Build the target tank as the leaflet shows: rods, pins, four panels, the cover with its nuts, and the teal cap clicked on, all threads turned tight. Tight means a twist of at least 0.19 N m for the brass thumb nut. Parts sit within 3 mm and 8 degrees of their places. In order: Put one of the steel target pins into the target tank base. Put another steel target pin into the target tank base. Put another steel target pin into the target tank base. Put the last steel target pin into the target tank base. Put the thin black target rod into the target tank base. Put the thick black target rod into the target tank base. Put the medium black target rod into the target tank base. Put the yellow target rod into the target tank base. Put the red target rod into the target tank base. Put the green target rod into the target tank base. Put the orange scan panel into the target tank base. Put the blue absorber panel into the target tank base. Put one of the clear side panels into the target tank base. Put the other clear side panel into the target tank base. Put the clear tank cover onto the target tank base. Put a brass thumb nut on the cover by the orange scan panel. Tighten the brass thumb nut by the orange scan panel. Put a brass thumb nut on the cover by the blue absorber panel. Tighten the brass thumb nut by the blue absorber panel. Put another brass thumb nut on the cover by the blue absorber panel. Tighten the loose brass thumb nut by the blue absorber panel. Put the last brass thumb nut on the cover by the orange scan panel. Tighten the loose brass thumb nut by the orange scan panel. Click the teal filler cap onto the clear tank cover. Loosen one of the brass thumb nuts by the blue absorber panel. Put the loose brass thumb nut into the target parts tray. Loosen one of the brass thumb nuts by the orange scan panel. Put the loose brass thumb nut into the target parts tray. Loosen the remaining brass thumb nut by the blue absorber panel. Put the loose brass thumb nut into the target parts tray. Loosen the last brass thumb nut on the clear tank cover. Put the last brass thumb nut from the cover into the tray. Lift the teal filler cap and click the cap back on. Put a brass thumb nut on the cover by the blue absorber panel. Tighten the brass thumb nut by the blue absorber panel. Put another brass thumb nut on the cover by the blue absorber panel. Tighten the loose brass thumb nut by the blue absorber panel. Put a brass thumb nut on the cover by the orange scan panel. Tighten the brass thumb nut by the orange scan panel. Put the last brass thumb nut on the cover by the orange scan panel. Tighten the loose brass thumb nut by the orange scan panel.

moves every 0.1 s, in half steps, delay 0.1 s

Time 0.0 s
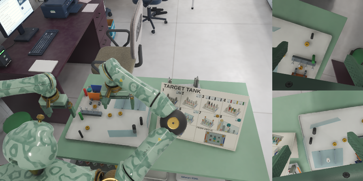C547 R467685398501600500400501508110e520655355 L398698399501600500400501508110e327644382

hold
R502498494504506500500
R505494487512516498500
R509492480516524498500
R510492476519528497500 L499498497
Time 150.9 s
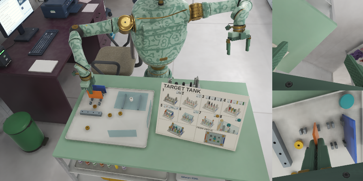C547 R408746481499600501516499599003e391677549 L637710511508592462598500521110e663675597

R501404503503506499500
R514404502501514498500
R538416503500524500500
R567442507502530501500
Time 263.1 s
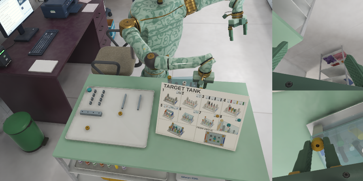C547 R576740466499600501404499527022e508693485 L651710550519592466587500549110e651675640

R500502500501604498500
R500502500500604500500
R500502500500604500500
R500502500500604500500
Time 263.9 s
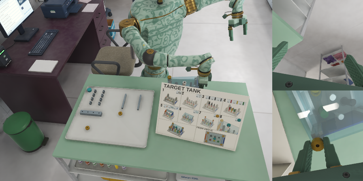C547 R576740466500600498528502596022e505685483 L651710550519592466587500549110e651675640

R500502500500604500500
R500502500500606500500
R500502500500604500500
R500502500500604500500
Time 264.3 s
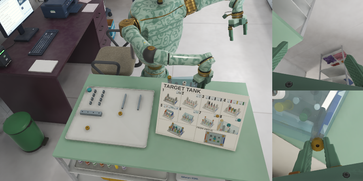C547 R576740466499600497588503548022e506681483 L651710550519592466587500549110e651675640

R500502500500606500500
R500502500500604500500
R500502500500602500500
R500502500500592500500
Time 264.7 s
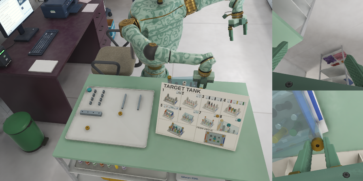C547 R576740466497600498596502472022e507677484 L651710550519592466587500549110e651675640

R500502500500574500500
R500502500500544500500
hold
R500502500500502500500
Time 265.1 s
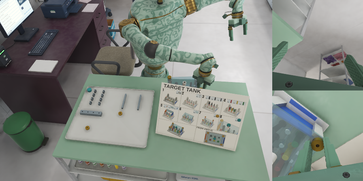C547 R576740466496600498574501433022e508674485 L651710550519592466587500549110e651675640

hold
R500502500500500500513
hold
hold
hold
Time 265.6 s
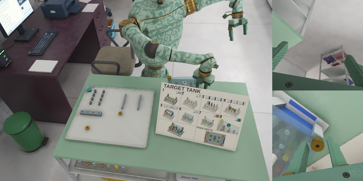C547 R576741466496600498573501432035e509674485 L651710550519592466587500549110e651675640

R499498502500490500500
R499498502500452500500
R500498500500412500500
R500498500500392500500
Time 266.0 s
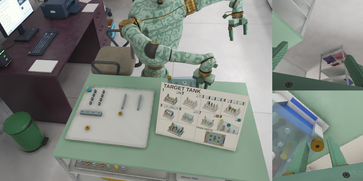C547 R576740466497600498583502444035e508675485 L651710550519592466587500549110e651675640

R499498502500390500500
R499500502500390500500
R500500500500390500500
R500500500498388499500
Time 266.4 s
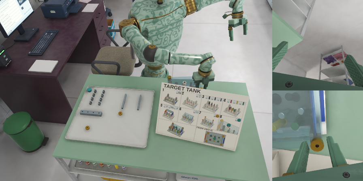C547 R576740466498600497598502522035e507680484 L651710550519592466587500549110e651675640

R500500500498390499500
R499500502499390502500
R499500502499388502500
R499500502500390500500
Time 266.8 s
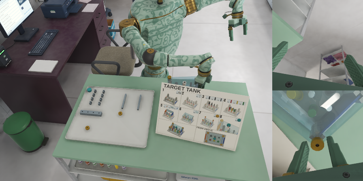C547 R576740466500600497549502587035e506685483 L651710550519592466587500549110e651675640

R500498500500388500500
R499498502500388500500
R499500502499390502500
R499500502499390502500
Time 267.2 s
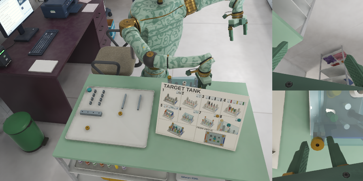C547 R576740466501600500469501595035e506690484 L651710550519592466587500549110e651675640

R499500502500390500500
R500500500500390500500
R500500500500388500500
R499498502500390500500
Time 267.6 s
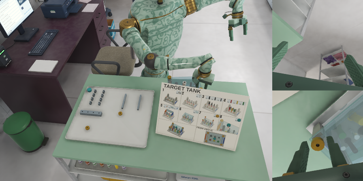C547 R576741466499600501409499541035e508694485 L651710550519592466587500549110e651675640

R497500501500390500500
R497500501500390500500
R499500502500390500500
R499500502500392500500
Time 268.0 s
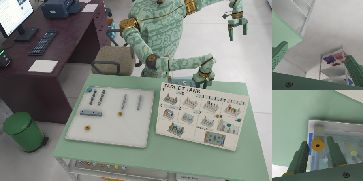C547 R576740467497600501408498460035e509697487 L651710550519592466587500549110e651675640

R498498499500398500500
R498498499500410500500
R500500500500424500500
R500500500500442500500
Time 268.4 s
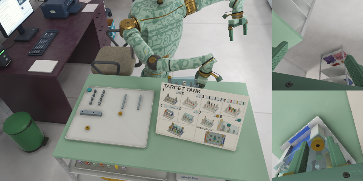C547 R576740467496600501460499408035e511699489 L651710550519592466587500549110e651675640

R500500500500462500500
R499500502500482500500
hold
hold
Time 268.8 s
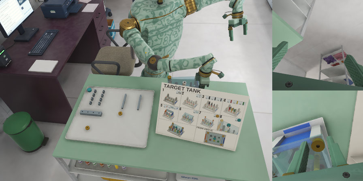C547 R576741467496600500491500400035e512701489 L651710550519592466587500549110e651675640

R498498499500500500465
hold
hold
hold
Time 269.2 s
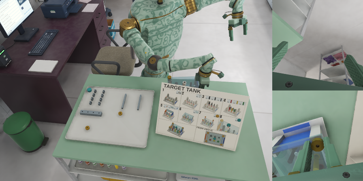C547 R576740466495600500491499400023e512701489 L651710550519592466587500549110e651675640

R499498502501508498500
R499498502501544498500
R500498500500584500500
R500498500500604500500
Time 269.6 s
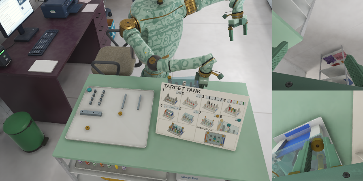C547 R576741466496600501469499405023e511700489 L651710550519592466587500549110e651675640

R500498500498608499500
R500498500498608499500
R500498500500608500500
R500498500500608500500
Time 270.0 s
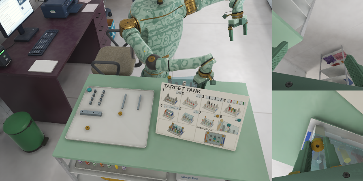C547 R576741466498600501410499456022e509697487 L651710550519592466587500549110e651675640

R500498500500608500500
R500498500500606500500
R500498500500606500500
R500498500500608500500
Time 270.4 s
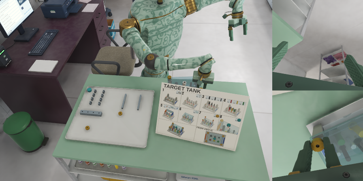C547 R576741466499600501406499535022e508694485 L651710550519592466587500549110e651675640

R500498500500608500500
R499498502500608500500
R499498502500608500500
R499498502500608500500
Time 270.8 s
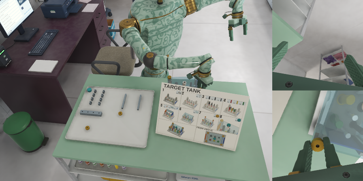C547 R576741466500600500460500592022e506691484 L651710550519592466587500549110e651675640

R500498500500606500500
R500498500500606500500
R499498502498608499500e499472497
R499498502500606500500
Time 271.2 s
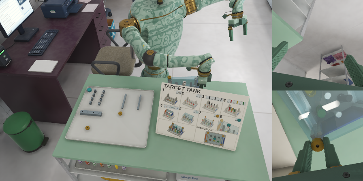C547 R576741466500600498539502592022e506687483 L651710550519592466587500549110e651675640

R499498502500606500500
R499498502500608500500
R499498502500608500500
R499498502500606500500
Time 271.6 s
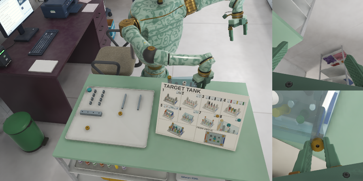C547 R576741466498600497593503536022e506681483 L651710550519592466587500549110e651675640

R499498502500606500500
R499498502500598500500
R499498502500588500500
R500498500500572500500
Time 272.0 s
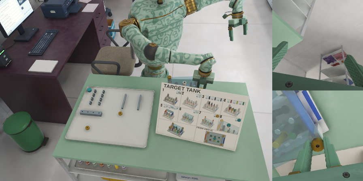C547 R576741466497600497592502462022e508677484 L651710550519592466587500549110e651675640

R500498500500556500500
R500498500500532500500
R500498500500512500500
hold
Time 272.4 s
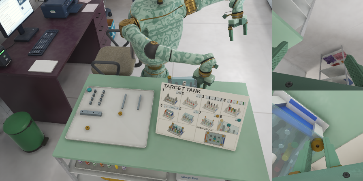C547 R576741466496600498574502433022e509675485 L651710550519592466587500549110e651675640

hold
R499498502500500500514
hold
hold
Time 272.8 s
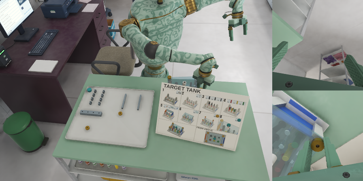C547 R576741466496600498574502432036e509675485 L651710550519592466587500549110e651675640

hold
R500500500500492500500
R500500500500452500500
R500500500500412500500
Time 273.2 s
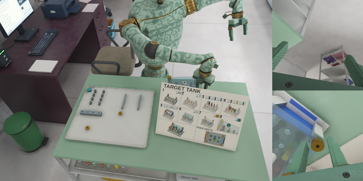C547 R576741466496600498578502437036e509675485 L651710550519592466587500549110e651675640

R498498499500394500500
R500500500500388500500
R500500500500388500500e493516497
R499500502500390500500
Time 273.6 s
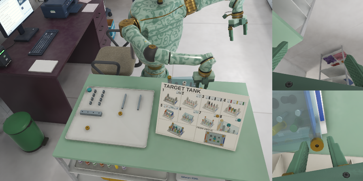C547 R576741466498600497599503512036e507679484 L651710550519592466587500549110e651675640

R499498502500388500500
R500500500500390500500
R500500500500390500500
R499500502500388500500
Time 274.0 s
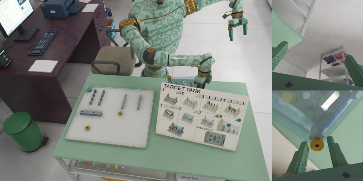C547 R576741466500600498558502582036e506684483 L651710550519592466587500549110e651675640

R499500502500390500500
R499498502498390499500
R501498503498390499500
R499500502499390502500
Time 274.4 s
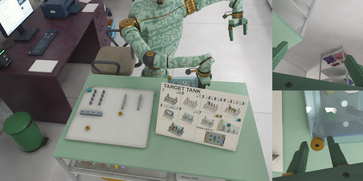C547 R576741466501600499479501598036e506688484 L651710550519592466587500549110e651675640

R499500502499390502500
R500500500500390500500
R498500499500388500500
R497500501500388500500
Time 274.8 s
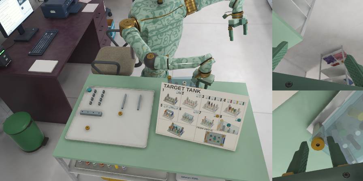C547 R577741466500600501414499550036e507692485 L651710550519592466587500549110e651675640

R499498502500390500500
R499498502498390499500
R498500499498390499500
R498500499500390500500
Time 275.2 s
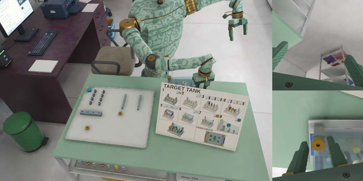C547 R576741467498600501405499470036e509696486 L651710550519592466587500549110e651675640

R499500502500392500500
R499498502500398500500
R500498500500410500500
R500500500500426500500
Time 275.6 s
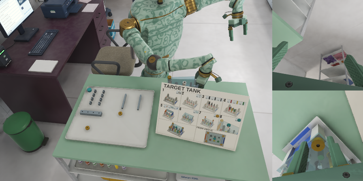C547 R576741467496600501454499411036e510699488 L651710550519592466587500549110e651675640

R498500499498444499500
R497500501498460499500
R497498501500480500500
hold
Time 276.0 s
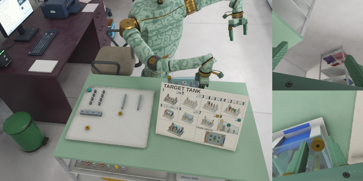C547 R576741467496600500490499400036e511701489 L651710550519592466587500549110e651675640

hold
R500500500500502500464
hold
R499500502500500500500
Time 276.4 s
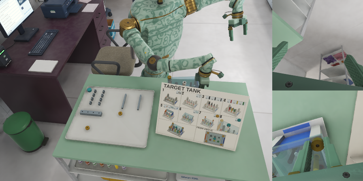C547 R576741466496600500491500400023e511700489 L651710550519592466587500549110e651675640

hold
R499500502500508500500
R500500500500544500500
R500500500500584500500
R500500500500604500500
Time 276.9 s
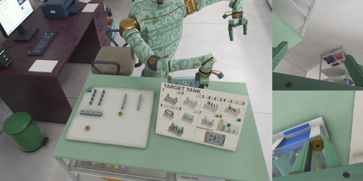C547 R576741466496600500477499403023e511700489 L651710550519592466587500549110e651675640

R500500500500608500500
R500500500500608500500
R500500500500606500500
R500500500500608500500
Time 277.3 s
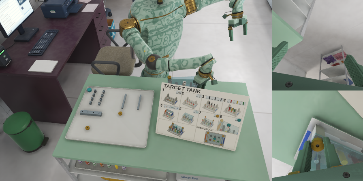C547 R576741466497600501415498447023e509697487 L651710550519592466587500549110e651675640

R499498502500606500500
R499498502500608500500
R499498502500608500500
R499498502500606500500
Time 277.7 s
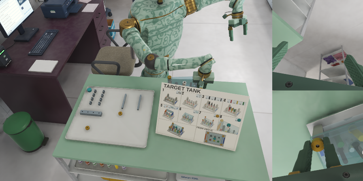C547 R576741466499600501403499525022e507694485 L651710550519592466587500549110e651675640

R499498502500608500500
R499498502500608500500
R499498502500606500500
R500498500500606500500
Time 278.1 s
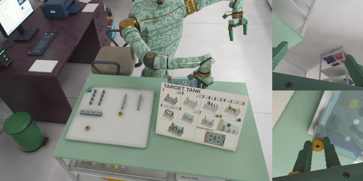C547 R576741466500600500451500587022e506691484 L651710550519592466587500549110e651675640

R500498500498606499500
R500498500498608499500
R499498502500608500500
R499498502500608500500
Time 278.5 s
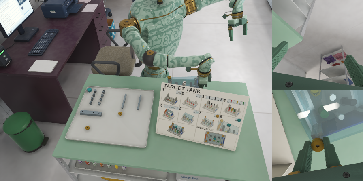C547 R576741466500600498529502596022e505686483 L651710550519592466587500549110e651675640

R499498502500608500500
R500498500500608500500
R500498500500606500500
R500498500500606500500
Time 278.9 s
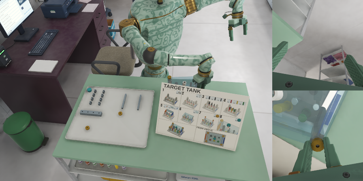C547 R576741466498600497589503545022e506682483 L651710550519592466587500549110e651675640

R500498500500606500500
R500498500500598500500
R500498500500588500500e507476505
R500498500500574500500
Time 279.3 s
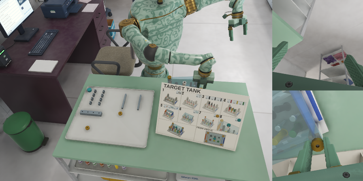C547 R576741466497600498595502470022e508678484 L651710550519592466587500549110e651675640

R500498500498558499500
R500498500498532499500
hold
hold
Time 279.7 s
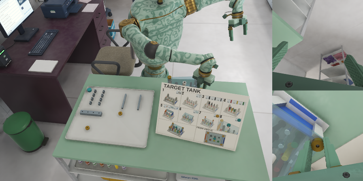C547 R576741466496600498574501433022e509675485 L651710550519592466587500549110e651675640

R500498500500500500513
hold
hold
hold
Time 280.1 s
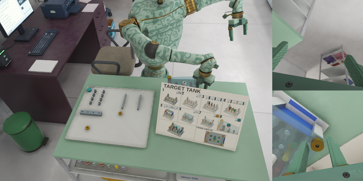C547 R576741466496600498574502432035e509675485 L651710550519592466587500549110e651675640

R497500501500492500500
R499500502500454500500
R500500500500412500500
R500498500500392500500
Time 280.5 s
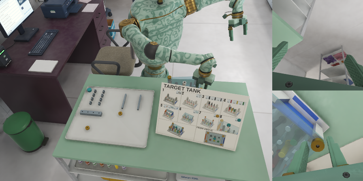C547 R576741466496600498587502451035e508675485 L651710550519592466587500549110e651675640

R500500500500388500500
R500500500500390500500
R499500502500388500500
R499498502500390500500
